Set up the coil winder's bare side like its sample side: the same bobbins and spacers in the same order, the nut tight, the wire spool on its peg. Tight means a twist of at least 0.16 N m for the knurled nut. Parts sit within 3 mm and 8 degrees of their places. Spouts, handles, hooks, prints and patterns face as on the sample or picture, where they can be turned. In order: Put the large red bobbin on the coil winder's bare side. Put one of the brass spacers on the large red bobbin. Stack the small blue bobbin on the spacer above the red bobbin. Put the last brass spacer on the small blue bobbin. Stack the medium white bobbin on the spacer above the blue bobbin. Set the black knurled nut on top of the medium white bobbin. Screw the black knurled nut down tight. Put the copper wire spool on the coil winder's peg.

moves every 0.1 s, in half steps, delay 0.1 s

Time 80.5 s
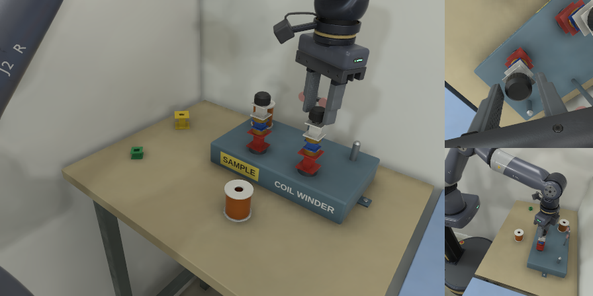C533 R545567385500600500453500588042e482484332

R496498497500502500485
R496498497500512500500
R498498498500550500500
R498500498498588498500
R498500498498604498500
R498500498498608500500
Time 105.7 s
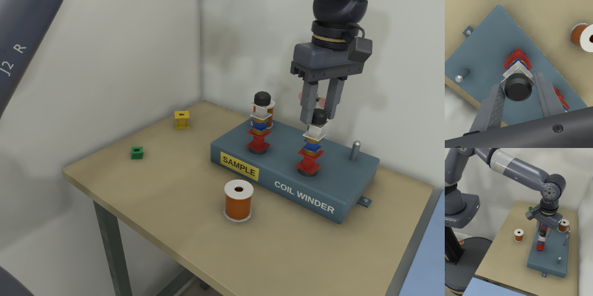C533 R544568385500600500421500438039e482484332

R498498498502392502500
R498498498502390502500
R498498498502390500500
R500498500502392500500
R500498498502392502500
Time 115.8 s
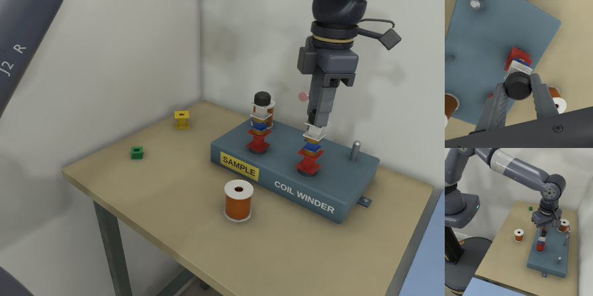C533 R544568385500600500502500400030e483484332

hold
hold
R498498498500502500540
R498498498500502500540
R498498498500500500540
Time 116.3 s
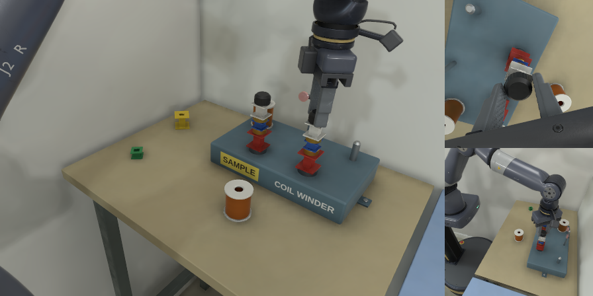C533 R544568385500600500501500400049e483484332

hold
hold
hold
hold
hold
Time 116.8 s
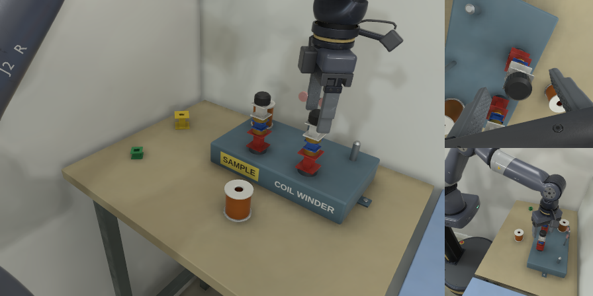C533 R544568385500600500501500400076e483484332

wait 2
R498496498
R495484495
R488476489
R470484478500498498500
R455496469500494498500
R454506466499482494500
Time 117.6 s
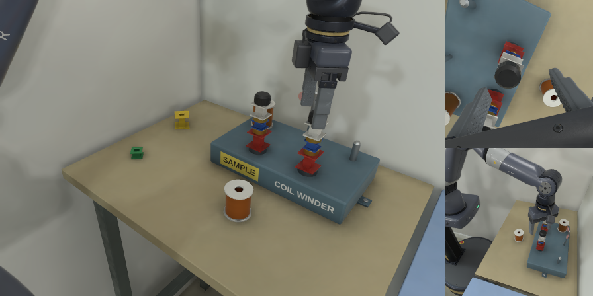C533 R538565381501600500503500400076e477477328

R461516470500472490500
R466518475502468490500
R472516478502466490500
R475514481504466491500
R477516483504466491500
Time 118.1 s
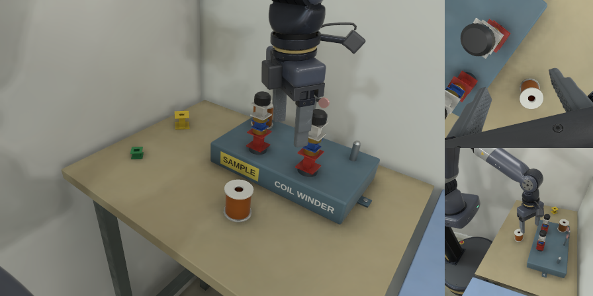C533 R529570374510599503533500406076e469469322

R479516483504468491500
R478514485506468491500
R480514488506466491500
R480516488506466491500
R480516488507466493500
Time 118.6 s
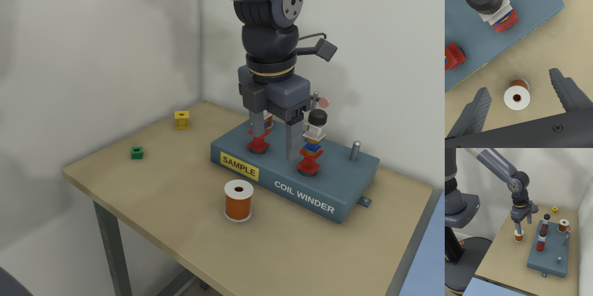C533 R523575371517598514564499423076e464465318

R478516487507468493500
R478516487507468493500
R478516487509466494500
R478518489509466494500
R476520489509466494500
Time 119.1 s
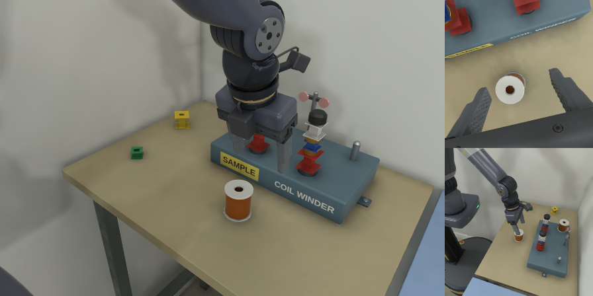C533 R518580368518595525583499444076e463463314

R478520489509468496500
R477522491509470498500
R477524491509472498500
R479524492509476498500
R482526496509480498500
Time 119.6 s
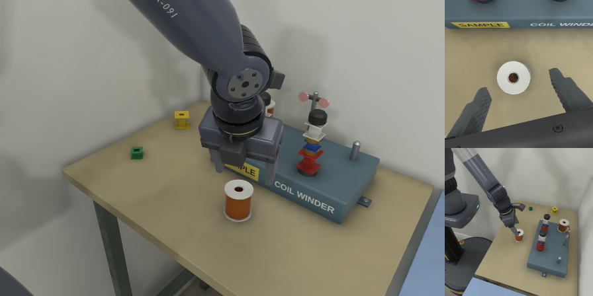C533 R512586365513592537595500468076e465463313

R486528499506484499500
R492518500
R498506500
hold
hold
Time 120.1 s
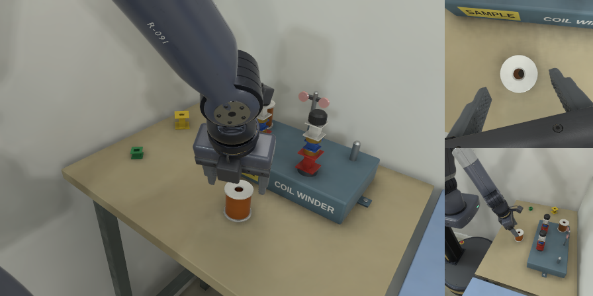C533 R510590365510591540597500475076e468465315

R501512506
R504526513
R505534515
R505536515
R503534515
R502526513
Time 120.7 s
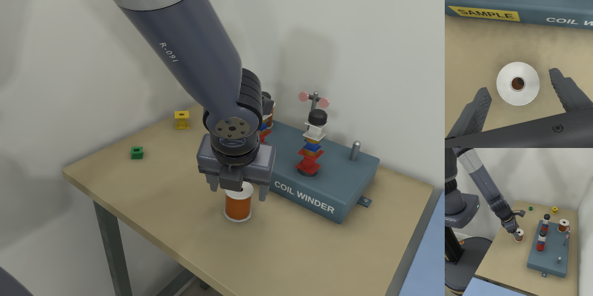C533 R511598369510591539597500475076e474471321

R502520509500500498500
R501516504
R502508502
R500502500
hold
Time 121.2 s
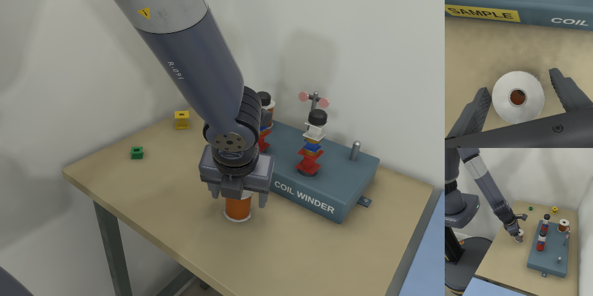C533 R512603371511591539597499475076e476474324

hold
R500498498500500500472
hold
R500500500
hold
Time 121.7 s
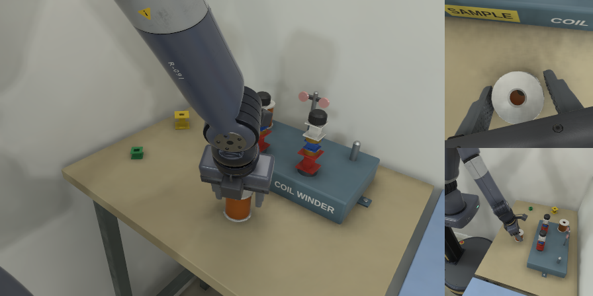C533 R512603371511591539597499475053e476474324

hold
R500498498500500500493
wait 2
R500498500500500500504
R500496498500500500492
R503486496
R507470493
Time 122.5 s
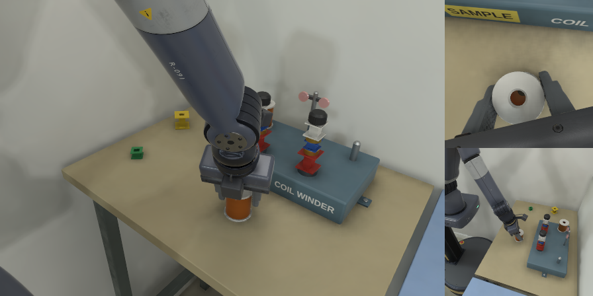C533 R512603371510591539597500475052e475473323

R520456484
R534448474502498500500
R554446466502496500500
R571446463500496500500
R582452468500494500500
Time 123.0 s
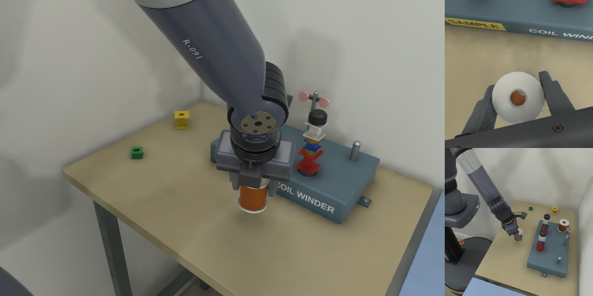C533 R522591365509591540597500477052e475468314

R587456475500492498500
R586462487500492498500
R587464501500492500500
R590466520500490500500
R584468537500490498500
